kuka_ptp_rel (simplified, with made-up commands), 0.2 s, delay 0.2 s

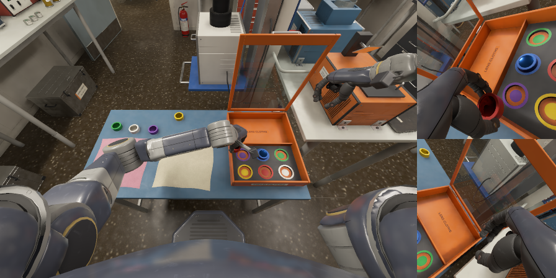R joints 75 72 -54 92 82 -90 -19, 477 -383 301, 0 0 -100, 89 46 0, 22, tips 15 28 124, 23 65 125, 6 65 125, -10 40 66, -22 39 59. L joints 7 50 -81 95 25 -73 45, 420 -117 102, 0 0 -100, -79 61 0, 43, tips 15 -17 124, 24 -75 125, 6 -76 125, -10 -42 56, -22 -42 51. Torso joints 618. Base. Head 0 58. Camera 103 -2 664, 53 0 -85, 0 -100 0

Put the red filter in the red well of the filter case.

R: PTP_REL {A1 0.01, A2 -0.10, A3 -0.08, A4 0.08, A5 -0.10, A6 0.07, A7 0.02}
R: GRIP(22.2)
L: PTP_REL {A1 -8.63, A2 1.32, A3 1.60, A4 -4.13, A5 -0.25, A6 0.40, A7 2.39}
L: GRIP(28.6)
SET_torso({t1 0.9})
